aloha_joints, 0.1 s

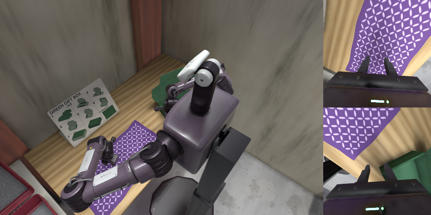R joints 44 58 -78 118 -66 -41 87, 351 -205 920, 17 -1 -99, 75 -64 13, 42. L joints 60 59 -92 107 -59 -29 60, 419 248 917, 17 0 -98, -92 -34 -16, 42. Torso joints 887. Base. Camera -147 475 2073, 40 -50 -77, -77 -64 1
[1.048, 1.029, -1.601, 1.866, -1.030, -0.509, 1.050, 0.38, 0.759, 1.017, -1.362, 2.054, -1.159, -0.716, 1.525, 0.38, 0.887, 0.000, 0.000, 0.000]

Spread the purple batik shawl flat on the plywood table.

[1.049, 1.028, -1.601, 1.866, -1.031, -0.510, 1.052, 0.38, 0.759, 1.018, -1.362, 2.053, -1.157, -0.715, 1.523, 0.38, 0.887, 0.009, 0.051, 0.000]
